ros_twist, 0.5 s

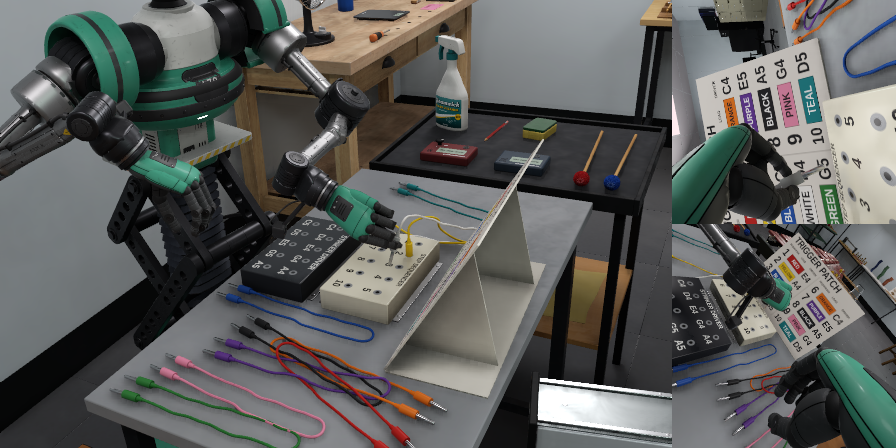R 368 -298 1043, -1 0 -100, 74 67 0, 18, tips 15 30 124, 21 63 125, 4 63 125, -12 64 122, -27 66 109. L 554 5 924, 41 70 -58, -87 50 -1, 2, tips 16 -34 125, 16 -59 126, 6 -44 65, -10 -42 58, -22 -41 53. Base. Camera 1226 -907 1550, -59 67 -46, 77 63 -7

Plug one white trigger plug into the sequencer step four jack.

right_twist: {linear: {x: 0.000, y: 0.000, z: 0.000}, angular: {x: 0.00, y: 0.00, z: 0.00}}
right_gripper: {position: 0.018}
right_thumb: {thumb_x: 0.000, thumb_y: 0.000, thumb_z: 0.000}
right_index: {index_x: 0.000, index_y: 0.000, index_z: 0.000}
right_middle: {middle_x: 0.000, middle_y: 0.000, middle_z: 0.000}
right_ring: {ring_x: 0.000, ring_y: 0.000, ring_z: 0.000}
right_little: {little_x: 0.000, little_y: 0.000, little_z: 0.000}
left_twist: {linear: {x: -0.007, y: -0.021, z: -0.014}, angular: {x: 0.01, y: 0.26, z: 0.02}}
left_gripper: {position: 0.000}
left_thumb: {thumb_x: -0.004, thumb_y: 0.001, thumb_z: 0.000}
left_index: {index_x: 0.000, index_y: 0.000, index_z: 0.000}
left_middle: {middle_x: 0.000, middle_y: 0.000, middle_z: 0.000}
left_ring: {ring_x: 0.000, ring_y: 0.000, ring_z: 0.000}
left_little: {little_x: 0.000, little_y: 0.000, little_z: 0.000}
cmd_vel: {linear: {x: 0.000, y: 0.000}, angular: {z: 0.000}}
